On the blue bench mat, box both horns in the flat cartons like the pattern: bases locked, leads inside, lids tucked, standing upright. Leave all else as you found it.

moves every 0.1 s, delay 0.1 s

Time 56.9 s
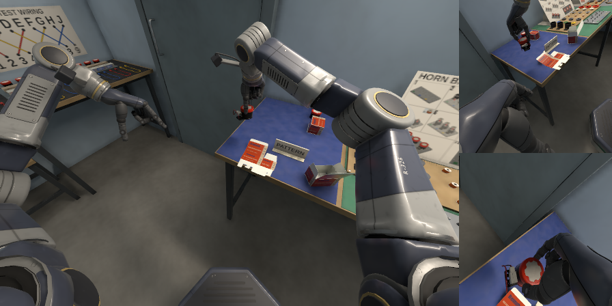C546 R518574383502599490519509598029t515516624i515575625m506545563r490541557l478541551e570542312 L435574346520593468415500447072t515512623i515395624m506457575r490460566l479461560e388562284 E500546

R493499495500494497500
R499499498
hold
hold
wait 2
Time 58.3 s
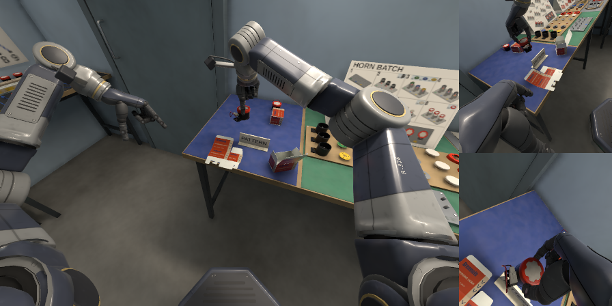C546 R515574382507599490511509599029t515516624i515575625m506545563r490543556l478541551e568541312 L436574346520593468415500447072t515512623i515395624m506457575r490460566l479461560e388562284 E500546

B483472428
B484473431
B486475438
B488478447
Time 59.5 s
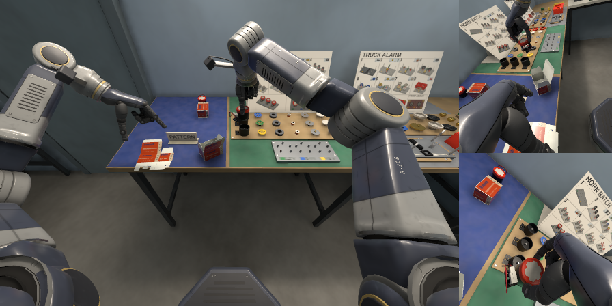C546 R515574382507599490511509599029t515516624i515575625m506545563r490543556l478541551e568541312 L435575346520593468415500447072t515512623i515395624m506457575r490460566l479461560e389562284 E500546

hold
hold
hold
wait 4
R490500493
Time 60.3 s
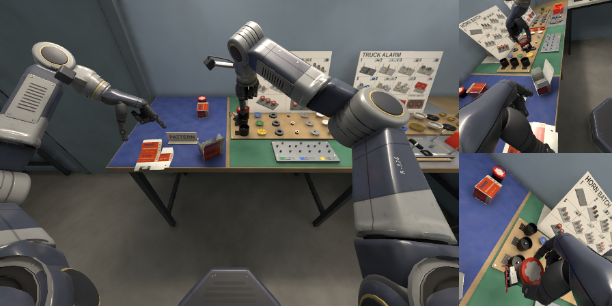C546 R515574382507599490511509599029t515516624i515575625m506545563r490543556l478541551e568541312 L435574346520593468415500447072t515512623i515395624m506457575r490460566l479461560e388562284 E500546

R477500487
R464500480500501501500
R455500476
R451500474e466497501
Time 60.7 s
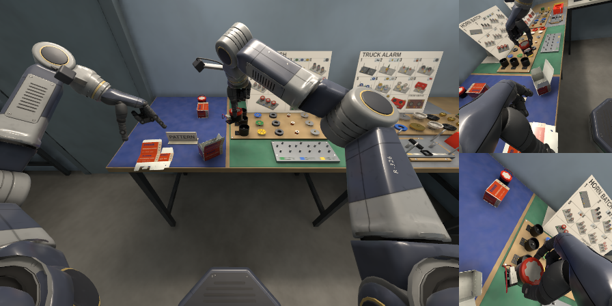C546 R505574377506599490512509599029t515516624i515575625m506545563r490543556l478541551e563542313 L435574346520593468415500447072t515512623i515395624m506457575r490460566l479461560e388562284 E500546

R454502475500501500500e466497499
R468506482500501501500e475502500
R483510490e488505500
R494508496
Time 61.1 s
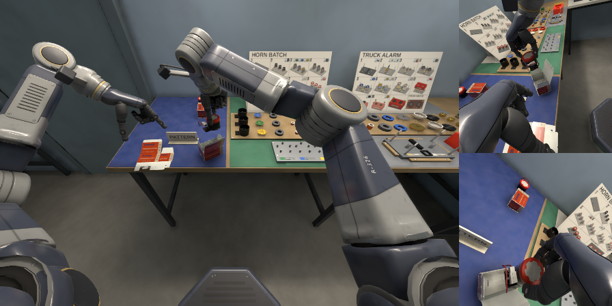C546 R486576367506599490513509599029t515516624i515575625m506545563r490543556l478541551e550541313 L435575346520593468415501447072t515512623i515395624m506457575r490460566l479461560e389562284 E500546

hold
hold
R501499498
hold
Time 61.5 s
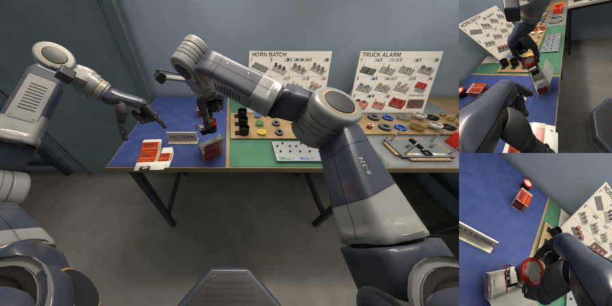C546 R484578367505599490513510599029t515516624i515575625m506545563r490543556l478541551e549542313 L435574346520593468415500447072t515512623i515395624m506457575r490460566l479461560e388562284 E500546

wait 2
R501499499
hold
R501503498
R502509497
R504516496500500501500
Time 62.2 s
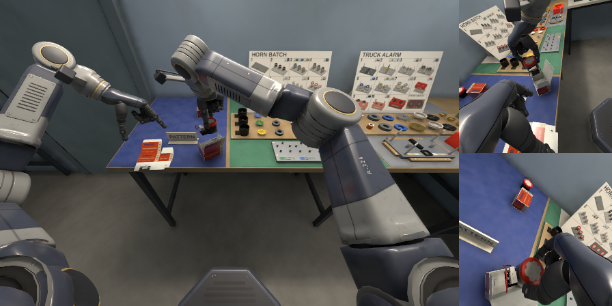C546 R484578366505599490513510599029t515516624i515575625m506545563r490543556l478541551e549542313 L435574346520593468415500447072t515512623i515395624m506457575r490460566l479461560e389562284 E500546

R504521495
R503522496
R502520497
R502518497
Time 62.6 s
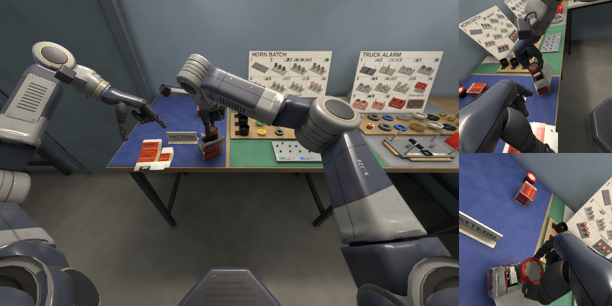C546 R485587365504599490513510599029t515516624i515575625m506545563r490543556l478541551e552547314 L435574346520593468415500447072t515512623i515395624m506457575r490460566l479461560e388562284 E500546

R502516498
R501515498e501506501
R501514498t502513498e503504500
R502511498
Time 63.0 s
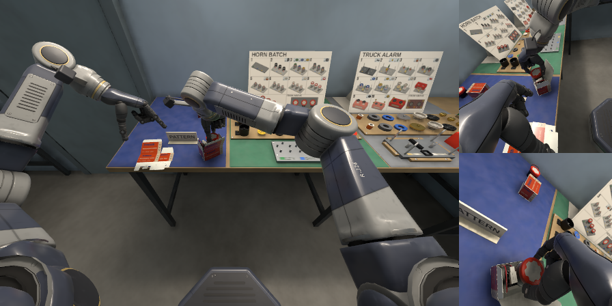C546 R485595364504599490513510599029t515516624i515575625m506545563r490543556l478541551e553551315 L435574346520593468415500447072t515512623i515395624m506457575r490460566l479461560e388562284 E500546

R502508498
R501504498
hold
hold
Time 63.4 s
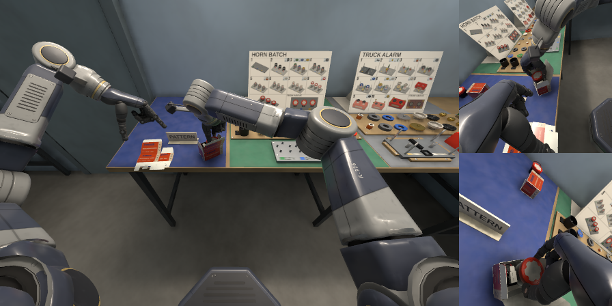C546 R486599364504599490513509599029t516516624i515575625m506545563r490543556l478541551e554552315 L435574346520593468415500447072t515512623i515395624m506457575r490460566l479461560e388562284 E500546

hold
hold
Rt500512499
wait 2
R501502500t501506499i501494499
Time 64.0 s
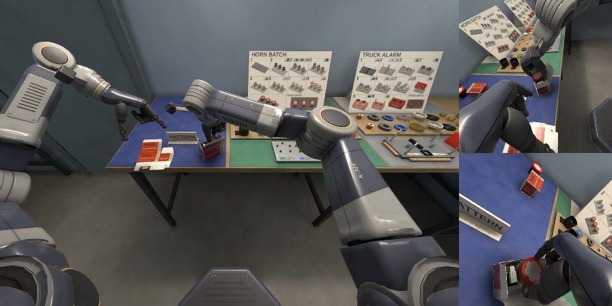C546 R485599364504599490513509599029t515516624i515575625m506545563r490543556l478541551e554552315 L435574347520593468415500447072t515512623i515395624m506457575r490460566l479461560e389562284 E500546

R502502501t501500500i500501500
R502501500t500499500i500502500
Rt500498500i500503500
hold
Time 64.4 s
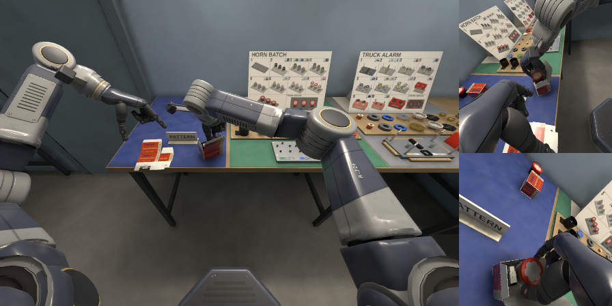C546 R486599365504599490513509599031t516514624i515576625m506545563r490543556l478541551e554552316 L435574347520593468415500447072t515512623i515395624m506457575r490460566l479461560e389562285 E500546

hold
Ri500503501
hold
Ri500504501
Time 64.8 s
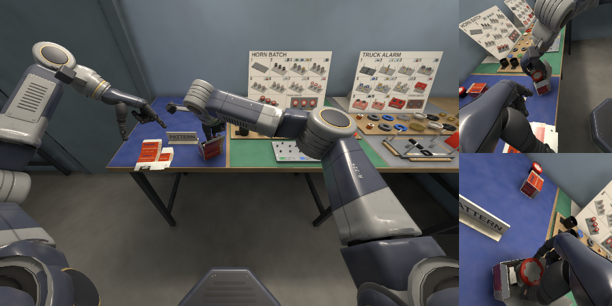C546 R486599365504599490513509599033t516513624i515576625m506545563r490543556l478541551e554552315 L435574347520593468415500447072t515512623i515395624m506457575r490460566l479461560e389562285 E500546

R501501500
Ri499505500
Rt500501500
Rm500500501r500500501l500500501
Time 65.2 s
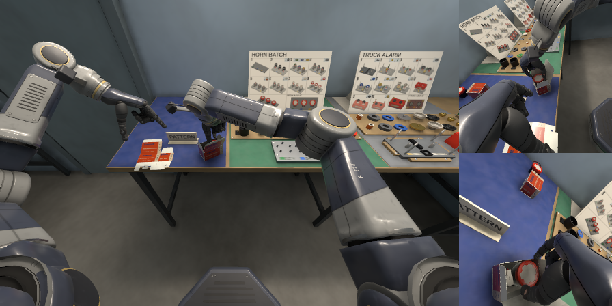C546 R486599365504599490513509599034t516513624i515579626m506545563r490543556l478541551e554553315 L435574347520593468415500447072t515512623i515395624m506457575r490460566l479461560e389562284 E500546

R501494499t499506500i500496500m500499512r500497510l500498509
R500484500i501495500
R500473498502498501500i501495500
R502463492505495502500t500504500i501496500m500500502l501500501
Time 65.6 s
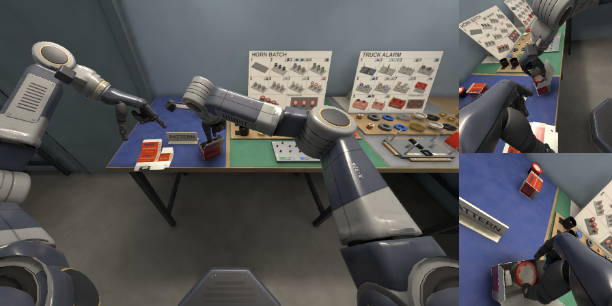C546 R485596365504599490513510599029t515517624i514578626m506543572r490540564l478539558e553551315 L435574346520593468415500447072t515512623i515395624m506457575r490460566l479461560e388562284 E500546

R507461483509490503500t500501500i500498500l501500500e526481496
R513467472513484504500t500503499i500496499
R519480463515480504500t500499500i499500500
R524496458516480504500i500501500
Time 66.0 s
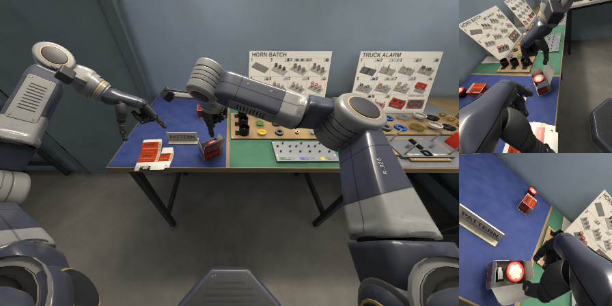C546 R488581359501600504497496600024t515520624i515574625m506543574r490540566l479539559e565544313 L435574346520593468415501447072t515512623i515395624m506457575r490460566l479461560e389562284 E500546

R526510458515480505500 L505501502
R524519461515481506500e558522478 L514505508
R519527469516482507500 L526509515
R511538480516483507500 L537513522
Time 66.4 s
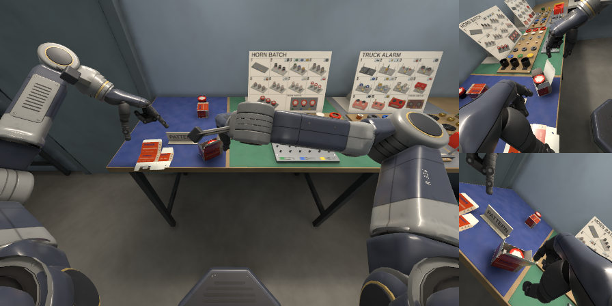C546 R498583342489596527469471591025t515519624i515575625m506543574r490540566l479539560e591550306 L438575348520593468415501447072t515512623i515395624m506457575r490460566l479461560e390563286 E500546

R503539490514486506500e520533486 L544515526e523501526
R498530498511491505500e516540483 L546516527e525500527
R497519503507494504500 L545516524e527502523
L548516519500499500500
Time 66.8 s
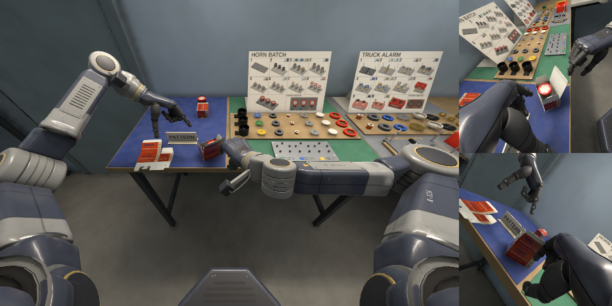C546 R499597337475587542456451575025t515519624i515575625m506543574r490540566l479539560e603568297 L453581358520593468415500448072t515512623i515395624m506457575r490460566l479461560e399564297 E500546

R500501500501500500500 L547516514
L542517510501499500500
L533517505
L519518499e507508504
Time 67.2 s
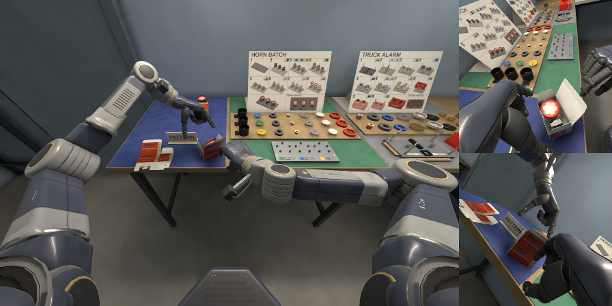C546 R498601338472585545455447572025t515519624i515575625m506543574r490540566l479539560e604573295 L474589366520592467415500447072t515512623i515395624m506457575r490460566l479461560e411566305 E500546

L508516495e499507499
L503512494
L502508495
hold
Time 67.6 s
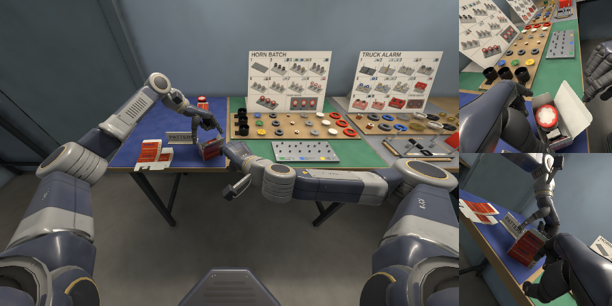C546 R498600338472585545455447572025t515519624i515575625m506543574r490540566l479539560e604573295 L481596366520593468415500447072t515512623i515395624m506457575r490460566l479461560e412570305 E500546

hold
hold
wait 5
R498500501 L500500499t500492502i500503501
R497499502 L500500498t500482502i500511502
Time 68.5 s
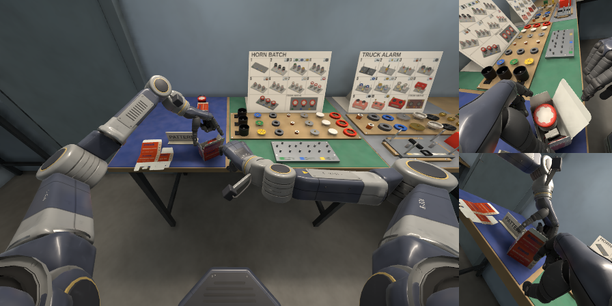C546 R498600338472585545455447572025t515519624i515575625m506543574r490540566l479539560e604573296 L482598365520593468416500447071t515512623i515395624m506457575r490460566l479461560e411571305 E500546

R497499503 L499501498500501500500i500511501
R497499503 Lt500488500i500513500
R497498502500501500500 Lt500490500i500511500
R497498502 L500500498t500488500i500512500
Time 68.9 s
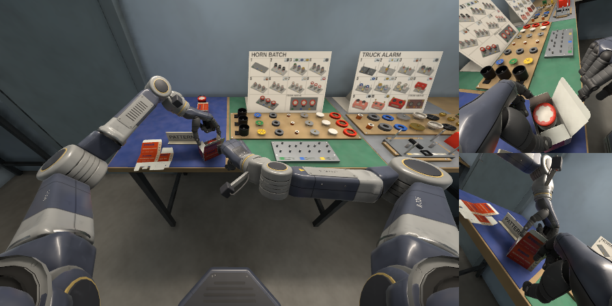C546 R497600340472585545455447572025t515519624i515575625m506543574r490540566l479539560e603573297 L481598365520593468415500447046t515494625i515409625m506457575r490460566l479461560e411571305 E500546

R497499503 L499501498t500488500i500513500
R497499503 L499501498500501501500t500496500i500511500
R497499503 L499500499t500496499i500505500m500500499l500500499
R497499504 L499500499t501490498i501509499m500500497r500500497l500500498
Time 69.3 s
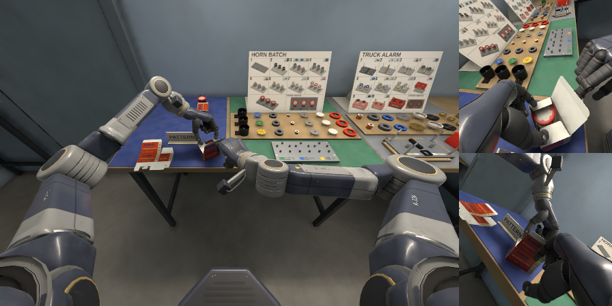C546 R495600342472585545456447572025t515519624i515575625m506543574r490540566l479539560e601572298 L481599365519593468415500448029t515484625i515423625m506457575r490460566l479461560e411571305 E500546

R496499505 Lt501484498i501513498l501500497
R496498505 L500501498t501486498i501513498m500500497r500500497
R496498505 Lm500500497r500500497l501499497
R497499505 Lt500501500i500501500m500500497r500500497
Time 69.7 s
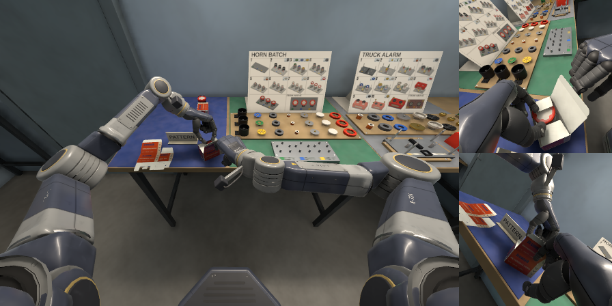C546 R494600344472585545456447572025t515519624i515575625m506543574r490540566l479539560e599572300 L481599365519593468415499448008t516469622i516436624m506457571r490460563l479461557e411571305 E500546

R497499505 L499500499t500506501i500496501m500500497r500500497l500500498
R496499505 Lt499507501i499494501m500500497r500499497l500500498
R496499505 L500501498t499506501i499494501m500499498r499499499l500499499
R497499505 L500501498t499505501m500499500l500499500
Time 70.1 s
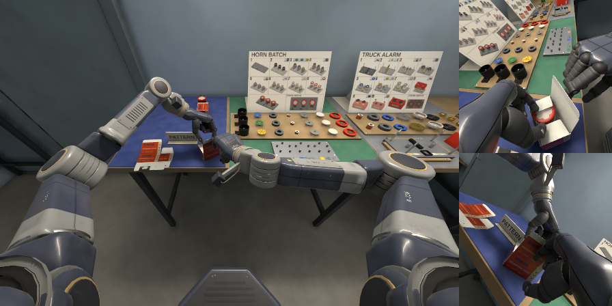C546 R492599347472585545455447572025t515519624i515575625m506543574r490540566l479539560e598572301 L481599365519593468415499448014t516473623i516432624m506457567r491460559l479460554e411571304 E500546

R498499504e497498502 Lt500504501i500497501m500500502r500499502l500500501
R498500502e498497502 L500500499m500500503r500500502l500500502
R497501503 Lt500502500i500498500r500500503l500501502
R497501505 Lt500502500m500500502
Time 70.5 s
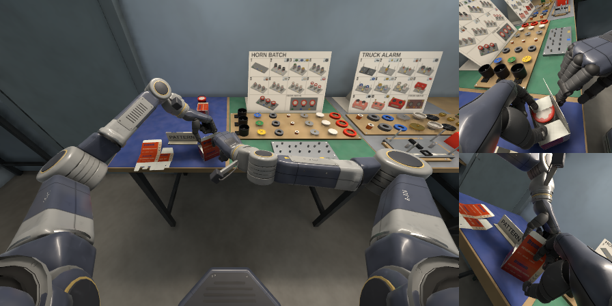C546 R491600349472585545456447572025t515519624i515575625m506543574r490540566l479539560e596571302 L480600365519593468415500448020t515477624i515429625m506456569r490459561l479460555e411572304 E500546

R496500506 Lm500500502r500500502l500500502
R496500506 L499500500
R497499505 L495499506m500500502r500500501l501500501
R497499504 L491498514i500499500r500500501
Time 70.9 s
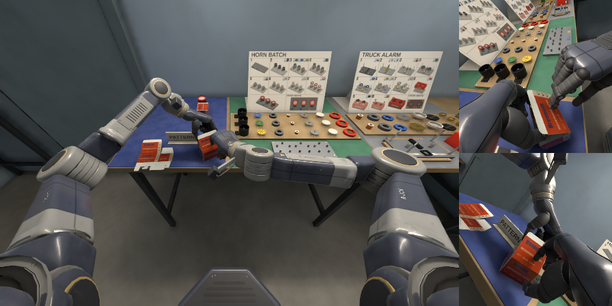C546 R489600352472585545456447572025t515519624i515575625m506543574r490540566l479539560e594571303 L480600365519593468415499448021t516478624i515428625m506456571r490459563l478460557e411572304 E500546

R495500506 L489497517
R494502509 L490496516t500502500i500498500m500500502r500500502l500500502
R494504509 L494495509m500500502
R495505509 L498494502
